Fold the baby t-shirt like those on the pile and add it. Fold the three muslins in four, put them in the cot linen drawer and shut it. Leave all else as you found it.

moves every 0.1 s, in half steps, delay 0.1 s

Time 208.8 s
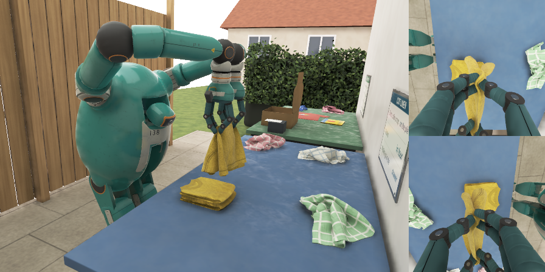C515 R510551465499600508411495545000t500489645i512504647m488504647e444489427 L522550489500600500590500456000t500511645i512496647m488496646e526491564

hold
hold
hold
hold
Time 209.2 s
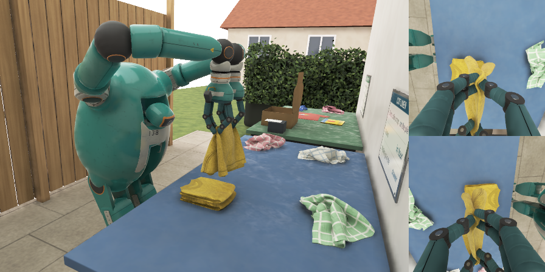C515 R510550465499600508411495545000t500489645i512504647m488504647e444489426 L522550489500600500590500456000t500511645i512496647m488496646e526491563

hold
hold
hold
hold
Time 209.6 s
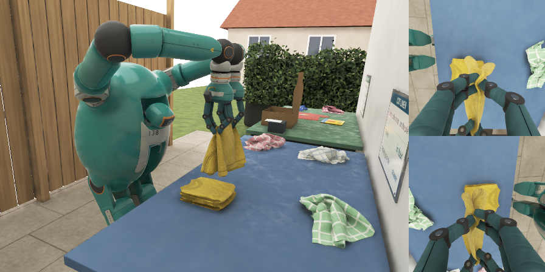C515 R510550465499600508411495545000t500489645i512504647m488504647e444489426 L522550489500600500590500456000t500511645i512496647m488496646e526491563

hold
hold
hold
hold
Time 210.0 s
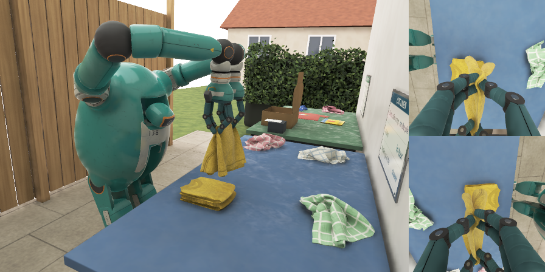C515 R510550465499600508411495545000t500489645i512504647m488504647e444489426 L522550489500600500590500456000t500511645i512496647m488496646e526491563

hold
hold
hold
hold
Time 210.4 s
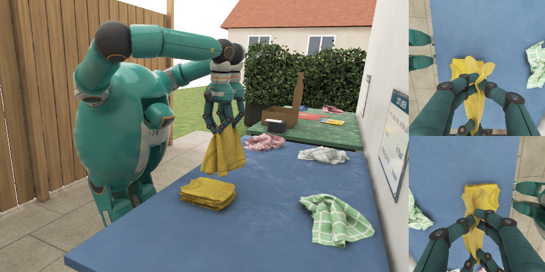C515 R510550465499600508411495545000t500489645i512504647m488504647e444489426 L522550489500600500590500456000t500511645i512496647m488496646e526491563

hold
hold
hold
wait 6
R482502505 L482502505
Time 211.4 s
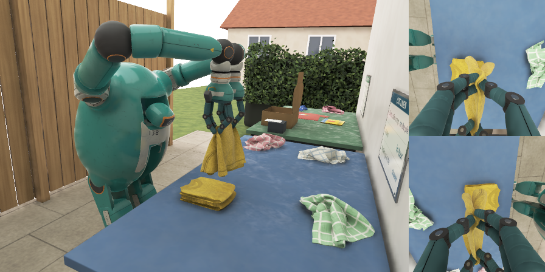C515 R510550465499600508411495545000t500489645i512504647m488504647e444489426 L522550489500600500590500456000t500511645i512496647m488496646e526491563

R463504510 L464504509
R445506515 L445506515
R434508516 L432508517
R432510517e458492483 L431510519
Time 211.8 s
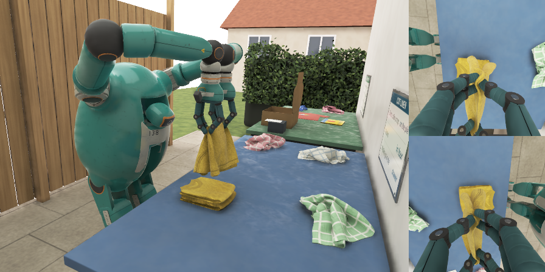C515 R499552468499600508411496545000t500489645i512504647m488504647e437489422 L511552492500600500590500456000t500511645i512496647m488496646e526489565

R438510518e462490488 L438510518
R446512518 L446512518
R453514517 L455514516
R460512518 L461514516
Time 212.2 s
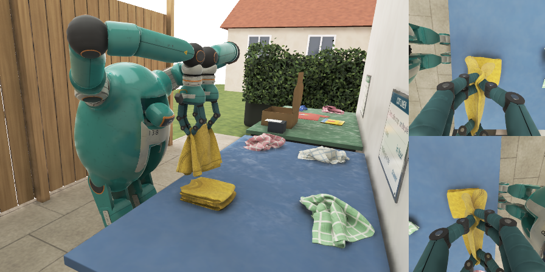C515 R488554471499600508411496545000t500489645i512504647m488504647e431487420 L500554496501600500590500457000t500511645i512496647m488496646e525488565

R463514516 L464514518
R468516516 L466516517
R472518515 L472518515
R479518511 L479518511
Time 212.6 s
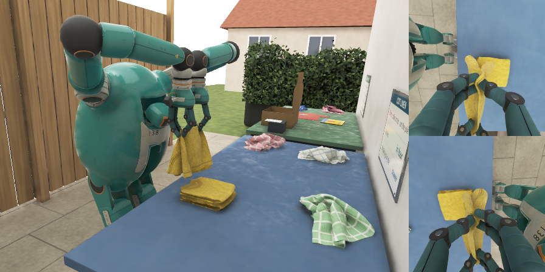C515 R480557475499600508411496545000t500489645i512504647m488504646e428488419 L492557499501600500590500457000t500511645i512496647m488496646e525488565

R486518507 L486518507
R498516501 L498516501
R512514494e508500503 L512516496
R523514488 L523514488
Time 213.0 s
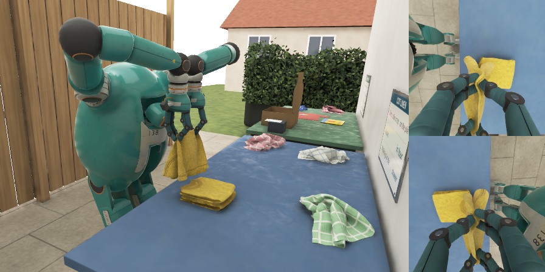C515 R479561476499600508411495545000t500489645i512504647m488504646e428489418 L490561500500600501590500457000t500511645i512496647m488496646e525490564

R530514485 L530514485
R532516484 L532516484
R532520484 L533520485
R530522485 L531522486
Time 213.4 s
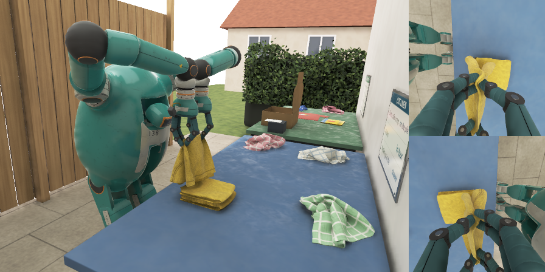C515 R485565473499600508411495545000t500489645i512504647m488504646e432492418 L497565497500600501590500457000t500511645i512496647m488496646e527493563

R530524485 L531524486
R530526485 L532526484
R532528484 L532528484
R532530484 L530530485e501516493
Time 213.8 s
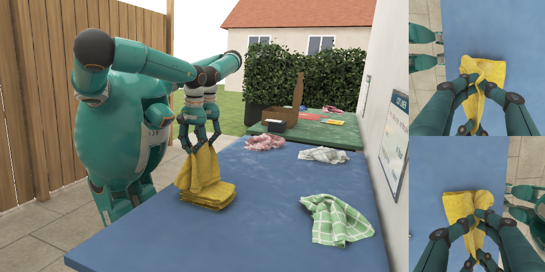C515 R491570470499600508411495545000t500489645i512504647m488504646e435494419 L503570494500600501590500457000t500511645i512496647m488496646e528497562

R532532484 L532530484
R530530485 L530530485
R528532485 L529534487
R528530484e519512506 L529530487
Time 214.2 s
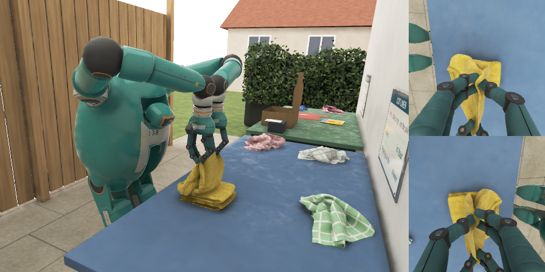C515 R498577466498600508411495545000t500489645i512504647m488504646e439499419 L510577490500600501590500457000t500511645i512496647m488496646e528501560

R528532485 L528532485
R527534486 L527534486
R525536487 L526534489
R524534485 L526534489
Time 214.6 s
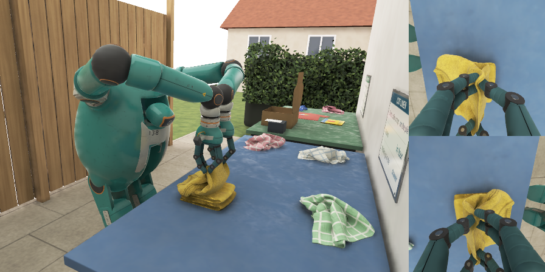C515 R504585463498600508411495545000t500489645i512504647m488504646e444503420 L516584487500600500590500457000t500511645i512496647m488496646e529506558

R525532487 L523532488
R523530488 L521532489
R520528490 L521528489
R518528491 L520528490
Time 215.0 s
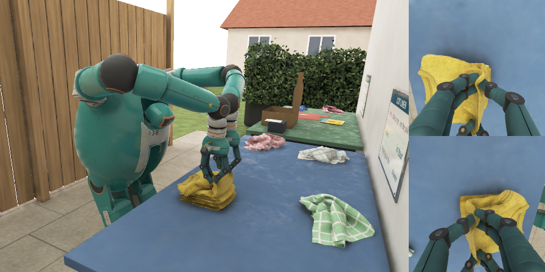C515 R509591460499600508411495545000t500489645i512504647m488504646e448508422 L521591485500600500590500457000t500511645i512496647m488496646e528512556

R518526491 L518526491
R513520491 L515518495
R509514495 L509512495
R505506497 L504508498500502500500
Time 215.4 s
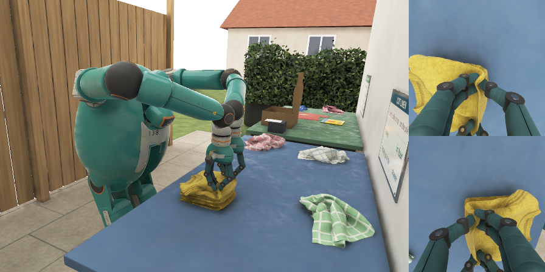C515 R513597459499600508411495545000t500489645i512504647m488504647e450512423 L525596483500600500590500457000t500511645i512496647m488496646e528516554

R502502499
hold
hold
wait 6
R504500498t500523487m500482490 L504502498t500477487
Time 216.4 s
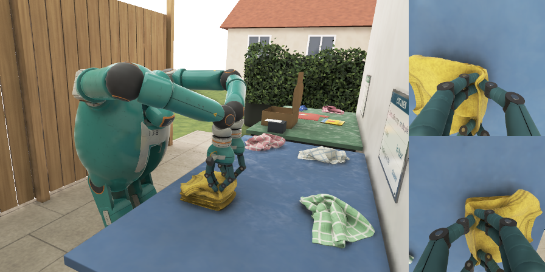C515 R513597459499600508411495545000t500489645i512504647m488504646e451512423 L525597483500600500590500456000t500511645i512496647m488496646e528517554

R505502497t500515492i500490494m500491494 L505502497t500485492i500510494m500508495
R505504497t500497498i500508499m500508499 L505504497t500503498i500492499m500491500
R504504495t500485500i500517499m500518500 L505504497t500515500i500483500m500481501
R507504496t500482501i500521500m500522501 L507504496t500518501i500479500m500478501
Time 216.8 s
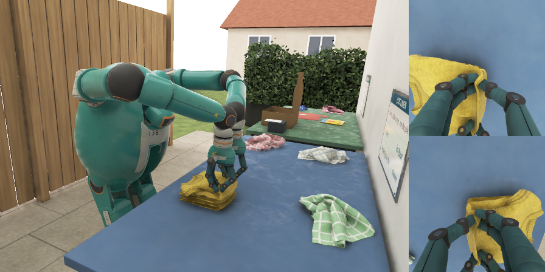C515 R514598458499600508411495545002t500488644i512507646m488508646e451513423 L526597482500600500590500456002t500512644i512493646m488492645e528517553

R507502496t500485502i500519501m500518501e507496505 L507502496i500481501m500482501
R505502497t500494500i500510500m500509500 L505502497t500506500i500490500m500492500
R506502499t500499500i500504500m500502500 L505502497t500501500
R506504499 L505504497
